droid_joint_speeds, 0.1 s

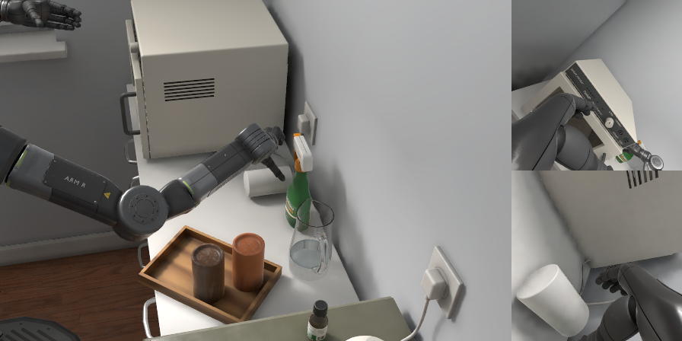R joints 37 52 -16 62 -101 50 104, 598 -534 99, 46 -29 -84, 70 70 13, 88, tips 15 -5 124, 21 98 125, 4 98 125, -13 99 122, -28 97 106. L joints 40 27 -13 104 82 -61 65, 516 79 351, -11 -99 -8, -98 10 15, 96, tips 15 12 123, 21 -106 124, 4 -106 125, -13 -107 122, -28 -104 102. Torso joints 328. Camera -470 -1100 1027, 68 39 -62, 52 -85 3

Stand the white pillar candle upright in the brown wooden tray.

[-0.02, -0.04, 0.00, -0.05, 0.01, -0.04, -0.06, 0.08, 0.000, 0.000, 0.000, 0.000, 0.000, 0.000, 0.000, 0.000, 0.000, 0.000, 0.000, 0.000, 0.000, 0.000, 0.000, 0.00, 0.00, 0.00, 0.00, 0.00, 0.00, 0.00, 0.00, 0.000, 0.000, 0.000, 0.000, 0.000, 0.000, 0.000, 0.000, 0.000, 0.000, 0.000, 0.000, 0.000, 0.000, 0.000, 0.000]
